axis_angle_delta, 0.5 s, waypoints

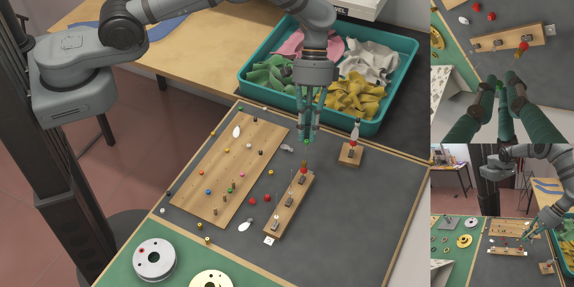R 588 -273 986, -29 -50 -82, 33 75 -58, 16. Base. Camera 185 -996 1908, 14 64 -75, 95 -31 -9

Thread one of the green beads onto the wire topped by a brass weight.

position: -0.1 0.0 -0.9; gripper: 1.0
base: 0.0 0.0 0.0
